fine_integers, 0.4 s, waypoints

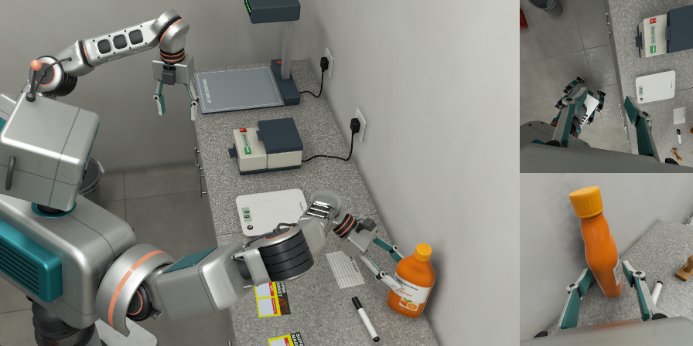R 566 -734 126, 8 -86 -50, -100 -9 0, 69. L 560 -12 339, 0 0 -100, 37 -93 0, 82. Camera -419 -914 1364, 61 39 -69, 56 -83 3
56635,-73370,12580,16687,-15222,9679,6881,55990,-1173,33910,-30853,-5899,-31,8160

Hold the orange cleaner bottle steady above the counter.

56955,-77140,10319,16671,-15206,9708,6943,55988,-1169,33904,-30848,-5897,-22,8160
